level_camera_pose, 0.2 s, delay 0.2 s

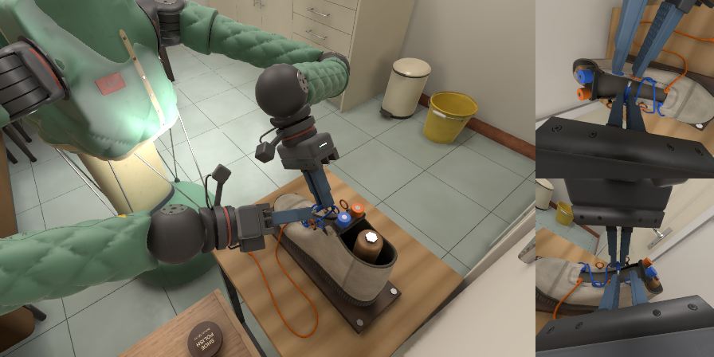R 43 417 299, 93 21 30, 34 -81 -47, 19. L 88 425 337, 36 79 -50, -47 61 64, 7. Camera 582, -3 73 68, 100 4 0
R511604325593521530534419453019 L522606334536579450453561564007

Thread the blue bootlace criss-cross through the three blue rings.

R513605322590515542537423448019 L524605331543568441459573555000
